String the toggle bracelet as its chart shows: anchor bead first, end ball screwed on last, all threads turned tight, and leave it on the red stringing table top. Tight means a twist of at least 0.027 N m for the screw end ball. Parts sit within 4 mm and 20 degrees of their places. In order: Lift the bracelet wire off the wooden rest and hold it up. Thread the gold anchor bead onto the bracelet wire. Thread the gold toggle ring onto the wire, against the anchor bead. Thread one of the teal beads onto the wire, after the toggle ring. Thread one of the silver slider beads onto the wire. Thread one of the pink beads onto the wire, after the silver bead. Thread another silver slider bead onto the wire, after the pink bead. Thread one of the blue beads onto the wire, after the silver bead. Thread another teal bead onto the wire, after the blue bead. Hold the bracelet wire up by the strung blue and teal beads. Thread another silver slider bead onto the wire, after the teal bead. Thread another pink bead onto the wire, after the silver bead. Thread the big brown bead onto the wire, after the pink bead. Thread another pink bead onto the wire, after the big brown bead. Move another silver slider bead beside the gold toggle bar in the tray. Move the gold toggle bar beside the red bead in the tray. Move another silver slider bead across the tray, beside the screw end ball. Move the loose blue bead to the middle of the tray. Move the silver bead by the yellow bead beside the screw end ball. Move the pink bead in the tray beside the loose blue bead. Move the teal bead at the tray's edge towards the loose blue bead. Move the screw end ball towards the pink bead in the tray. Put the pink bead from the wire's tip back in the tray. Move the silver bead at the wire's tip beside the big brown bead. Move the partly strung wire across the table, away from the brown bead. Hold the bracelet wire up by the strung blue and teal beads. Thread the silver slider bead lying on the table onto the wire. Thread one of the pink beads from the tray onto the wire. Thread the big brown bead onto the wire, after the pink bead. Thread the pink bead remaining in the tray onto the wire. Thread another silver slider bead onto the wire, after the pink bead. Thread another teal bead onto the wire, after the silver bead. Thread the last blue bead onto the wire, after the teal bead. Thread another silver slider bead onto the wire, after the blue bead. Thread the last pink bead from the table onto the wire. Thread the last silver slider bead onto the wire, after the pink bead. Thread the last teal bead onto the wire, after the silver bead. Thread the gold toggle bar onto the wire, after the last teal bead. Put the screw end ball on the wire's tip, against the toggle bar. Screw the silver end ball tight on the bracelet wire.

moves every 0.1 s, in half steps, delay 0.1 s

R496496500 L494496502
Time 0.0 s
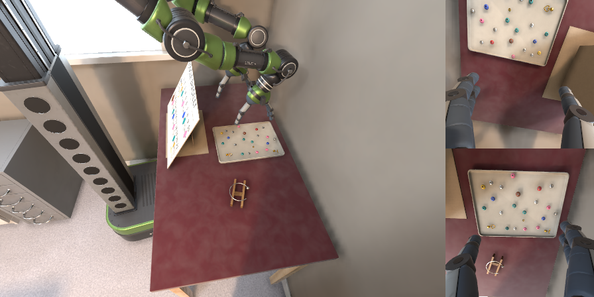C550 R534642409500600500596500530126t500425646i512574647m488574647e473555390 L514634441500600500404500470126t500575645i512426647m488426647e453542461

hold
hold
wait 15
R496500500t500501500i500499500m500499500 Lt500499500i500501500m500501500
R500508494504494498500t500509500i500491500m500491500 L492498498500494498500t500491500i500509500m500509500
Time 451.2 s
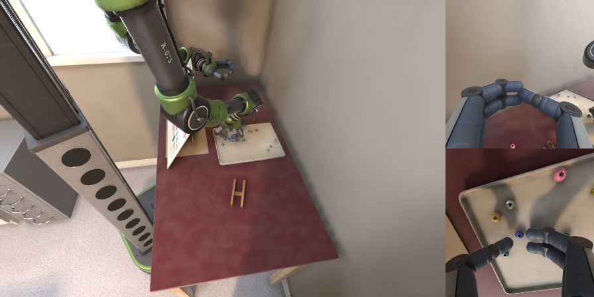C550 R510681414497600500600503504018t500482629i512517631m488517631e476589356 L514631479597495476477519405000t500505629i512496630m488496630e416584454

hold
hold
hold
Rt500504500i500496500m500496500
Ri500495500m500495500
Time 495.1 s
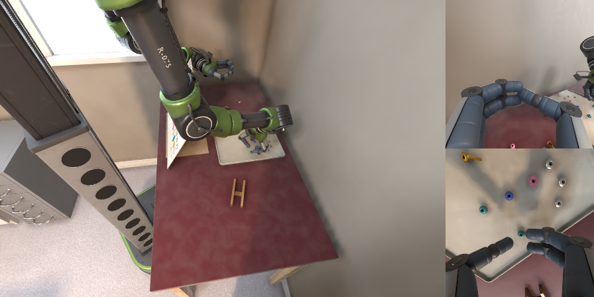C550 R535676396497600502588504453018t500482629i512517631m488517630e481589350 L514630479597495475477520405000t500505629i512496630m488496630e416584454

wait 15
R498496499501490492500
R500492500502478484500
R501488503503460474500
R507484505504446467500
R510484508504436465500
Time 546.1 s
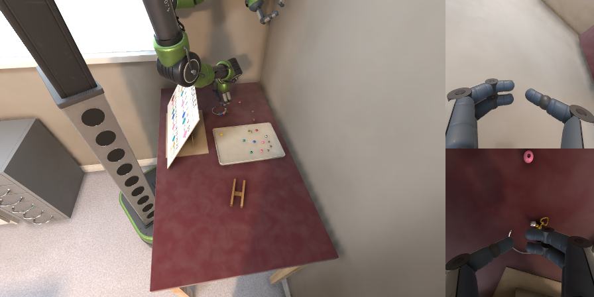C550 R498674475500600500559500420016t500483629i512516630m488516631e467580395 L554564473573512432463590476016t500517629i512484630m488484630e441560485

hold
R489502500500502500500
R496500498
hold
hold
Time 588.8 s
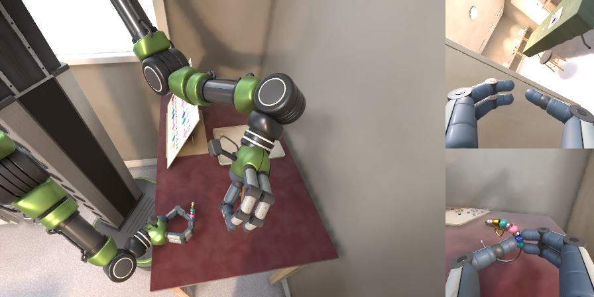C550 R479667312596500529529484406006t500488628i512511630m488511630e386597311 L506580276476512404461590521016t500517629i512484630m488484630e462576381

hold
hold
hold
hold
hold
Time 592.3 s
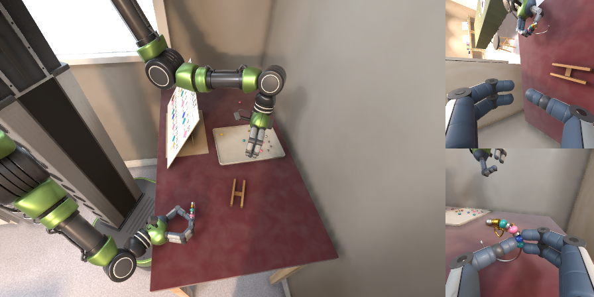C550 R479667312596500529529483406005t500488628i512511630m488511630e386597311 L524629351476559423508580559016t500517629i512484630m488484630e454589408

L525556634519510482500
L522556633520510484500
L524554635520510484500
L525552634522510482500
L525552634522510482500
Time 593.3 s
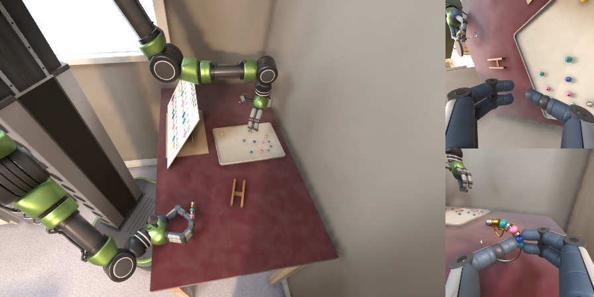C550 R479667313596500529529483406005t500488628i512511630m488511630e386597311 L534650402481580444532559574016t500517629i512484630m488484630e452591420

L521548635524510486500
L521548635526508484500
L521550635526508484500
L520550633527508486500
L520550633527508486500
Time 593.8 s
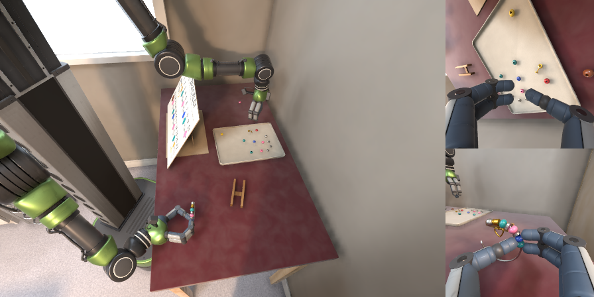C550 R479667313596500529529483406005t500488628i512511630m488511630e386597311 L539660428486590458542544579016t500517629i512484630m488484630e454590425

L518550634530508486500
L518552634532506485500
L518554631536506484500
L516554623540504483500
L515550611544504485500
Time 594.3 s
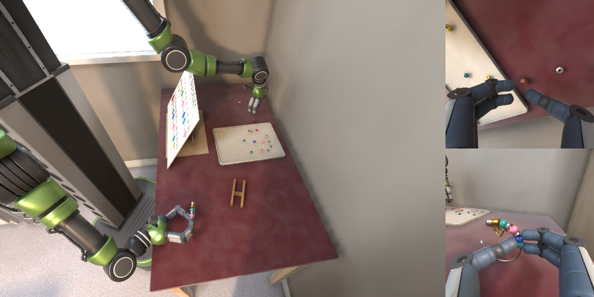C550 R479667313596500529529483406005t500488628i512511630m488511630e386597311 L543671454493597476549524584016t500517629i512484630m488484630e458588431

L508540581541502487500
L506526549532500489500
L502512522522500492500
L501504507
hold
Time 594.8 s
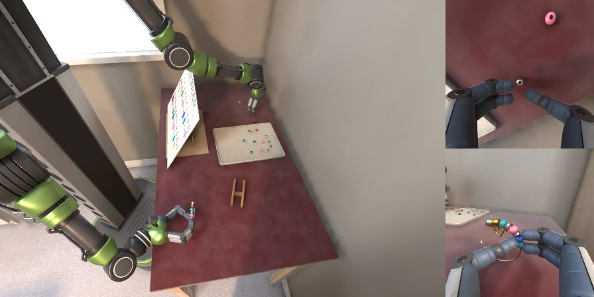C550 R479667313596500529529483406005t500488628i512511630m488511630e386597311 L545678468499600498551502586016t500517629i512484630m488484630e460586432

hold
hold
hold
hold
hold
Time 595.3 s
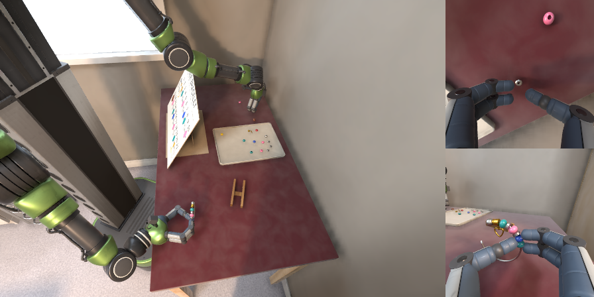C550 R479667313596500529529483406005t500488628i512511630m488511630e386597311 L545678468500600500551500586016t500517629i512484630m488484630e460586432

L497496497
hold
hold
hold
hold
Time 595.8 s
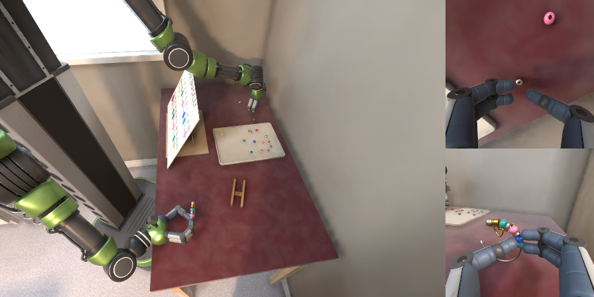C550 R479667313596500529529483406005t500488628i512511630m488511630e386597311 L545677468500600500551500586016t500517629i512484630m488484630e460586432

hold
hold
hold
hold
hold
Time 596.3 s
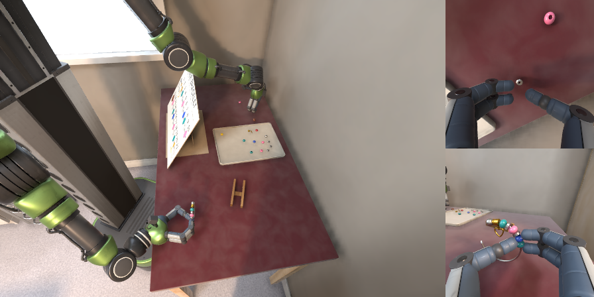C550 R479667313596500529529483406005t500488628i512511630m488511630e386597311 L545678468500600500551500586016t500517629i512484630m488484630e460586432

hold
hold
hold
hold
hold
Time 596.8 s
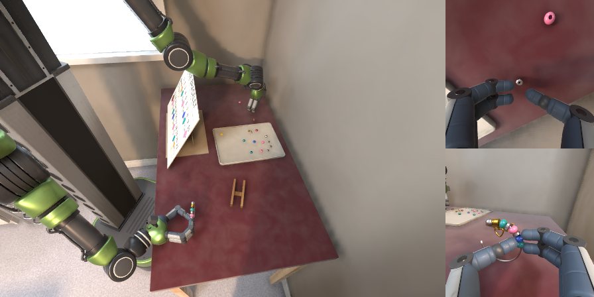C550 R479667313596500529529483406005t500488628i512511630m488511630e386597311 L545678468500600500551500586016t500517629i512484630m488484630e460586432

L499508498503498497500
L497518497506498495500
L499526496
L497526497505500496500
L499522498
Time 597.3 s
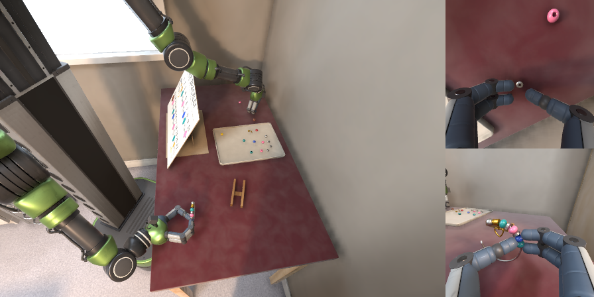C550 R479667313596500529529483406005t500488628i512511630m488511630e386597311 L545680467501600502550497587016t500517629i512484630m488484630e460586431

L496518498
hold
L499504498
hold
Lt500497500i500504500m500504500
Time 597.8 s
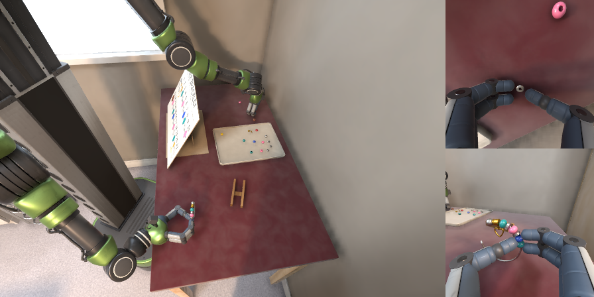C550 R479667313596500529529483406005t500488628i512511630m488511630e386597311 L545683467502600503550496586015t500517629i512484630m488484630e462585432

Lt500496500i500505500m500505500
hold
L497500500t500496501i500505500m500505500
Lt500496501i500505500m500505500
Lt500496501
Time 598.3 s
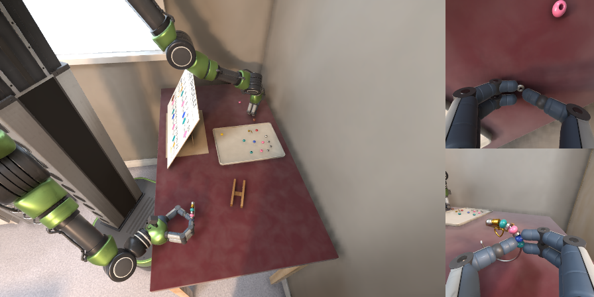C550 R479667313596500529529483406005t500488628i512511630m488511630e386597311 L545683467502600503550496586005t500512629i512489630m488490630e462585432

Lt500501500i500499500m500505500
Lt500500499i500501499m500500499
Lt500498498i500503498m500501499
Lt500497499
hold
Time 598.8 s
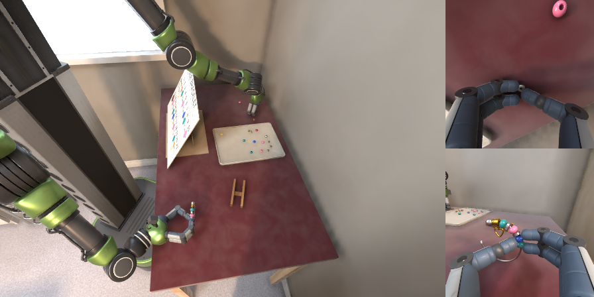C550 R479667313596500529529483406005t500488628i512511630m488511630e386597311 L545683467502600503550496586001t500510628i512491630m488493630e462585432

hold
hold
L497494500
L497488500
L497478500t500499500
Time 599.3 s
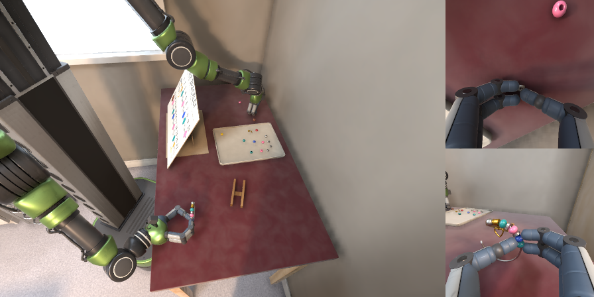C550 R479667313596500529529483406005t500488628i512511630m488511630e386597311 L545683467502600503550496586000t500509628i512490630m488494629e462585432

L497470500t500500501i500502499m500499500
Rt500503499m500496498 L497462500
L497460500t500499500
L497468500
L497480500m500501500
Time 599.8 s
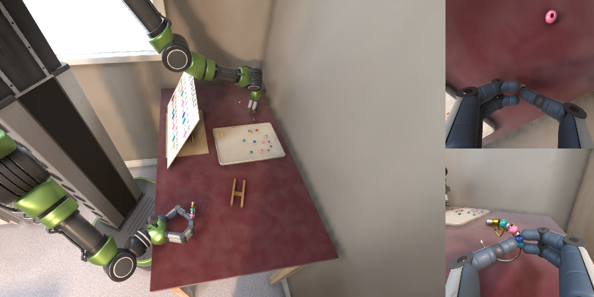C550 R479667313596500529529483406005t500488628i512511630m488510630e386597311 L545677467502600503550496586000t500510629i512491630m488493630e459587431

hold
hold
hold
hold
hold
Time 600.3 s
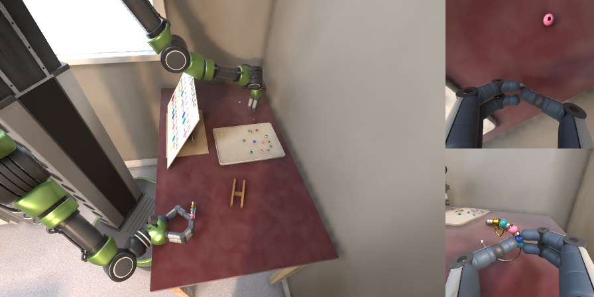C550 R479667313596500529529483406005t500488628i512511630m488510630e386597311 L545676467502600503550496586000t500509629i512492630m488494629e457588431

Lt500498499
Li500501500
hold
Li500502500
hold
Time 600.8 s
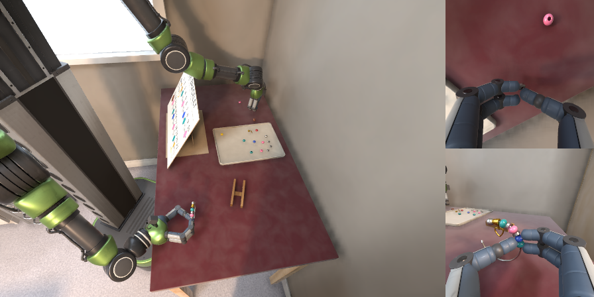C550 R479667313596500529529483406005t500488628i512511630m488510630e386597311 L545676467502600503550496586000t500509629i512491630m488494629e457588431

hold
L497510500
L497522500
L497530500
L499532498
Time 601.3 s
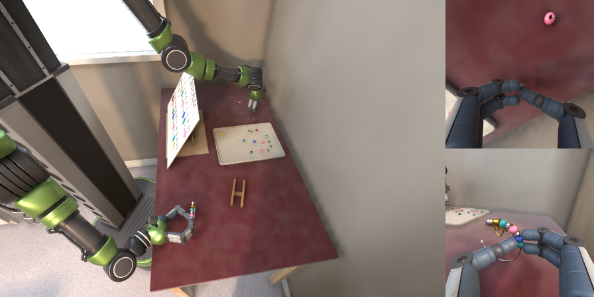C550 R479667313596500529529483406005t500488628i512511630m488510630e386597311 L545678467502600503550496586000t500509629i512492631m488494629e458587431

L497526500
L499518498t500499499
Li500501500
L497504500t500501500i500499500m500499500
Lt500502500i500497500m500497500
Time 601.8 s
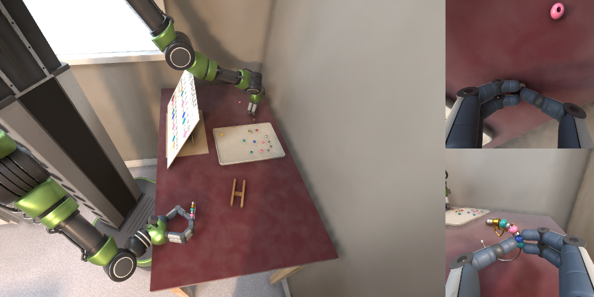C550 R479667313596500529529483406005t500488628i512511630m488510630e386597311 L545682467502600503550497586000t500509629i512492631m488494629e461586432

Lt500504500i500496500m500496500
Lt500506500i500494500m500493500
Lt500506500i500495500m500493501
Li500496500m500494501
hold
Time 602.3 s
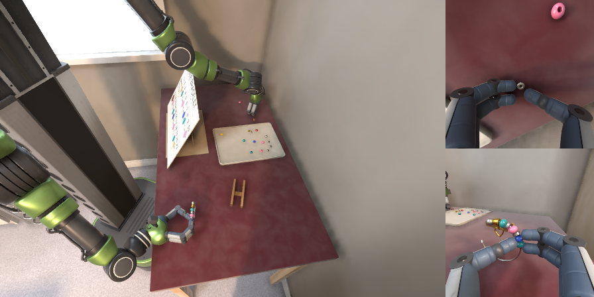C550 R479667313596500529529483406005t500488628i512511630m488510630e386597311 L545683467502600503550496586012t500516629i512486631m488487630e462585432

hold
hold
hold
hold
hold
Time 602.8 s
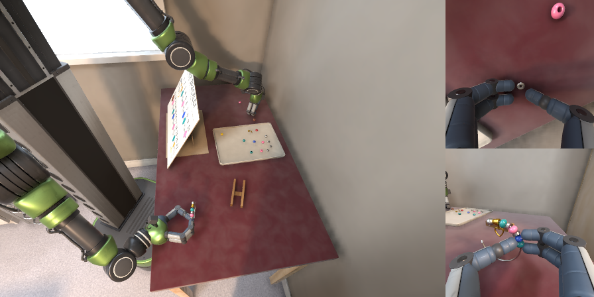C550 R479667313596500529529483406005t500488628i512511630m488510630e386597311 L545683467502600503550496586016t500517629i512484631m488484630e462585432

hold
hold
hold
hold
L494498502
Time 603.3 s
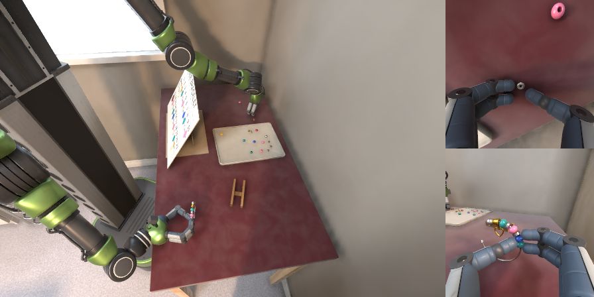C550 R479667313596500529529483406005t500488628i512511630m488510630e386597311 L545683467502600503550496586016t500517629i512484631m488484630e462585432

L493498503
L493500503
L494504502
hold
hold
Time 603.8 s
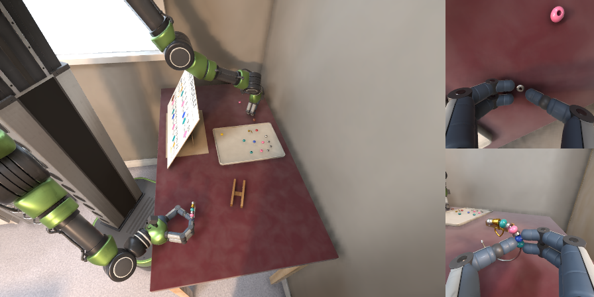C550 R479667313596500529529483406005t500488628i512511630m488510630e386597311 L544683468502600503550497586016t500517629i512484631m488484630e461586432

hold
Lt500497500i500504500m500504500
Lt500496500i500505500m500505500
hold
Lt500496501i500505500m500505500
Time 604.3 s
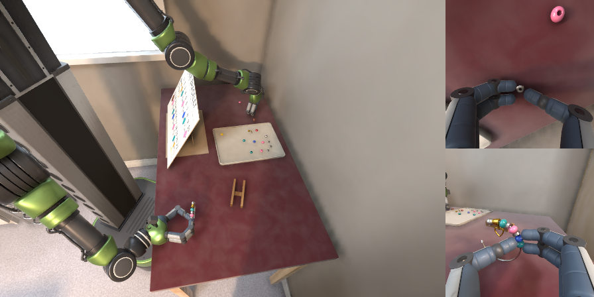C550 R479667313596500529529483406005t500488628i512511630m488510630e386597311 L544683468502600503550496586009t500514629i512487630m488488630e461586432

Lt500496501i500505500m500505500
Lt500496501i500505500m500505500
Lt500501500i500499500m500505500
Lt500499499i500501499m500500499
Lt500497498i500503498m500500499
